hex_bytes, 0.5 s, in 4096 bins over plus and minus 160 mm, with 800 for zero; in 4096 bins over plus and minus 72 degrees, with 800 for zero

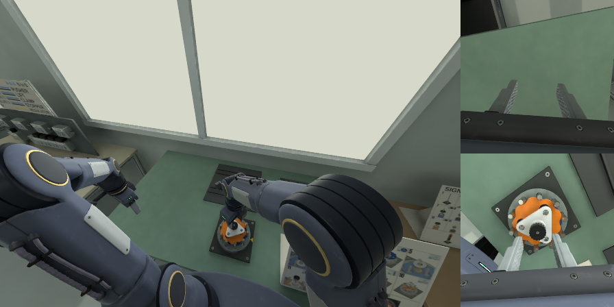R 17 607 295, 0 100 0, 67 0 74, 44. L -404 580 337, 0 100 0, -87 0 49, 60. Base. Camera 762, 0 65 76, 100 0 0

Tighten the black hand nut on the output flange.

80A80342880080080045C800800800800800800758800800800
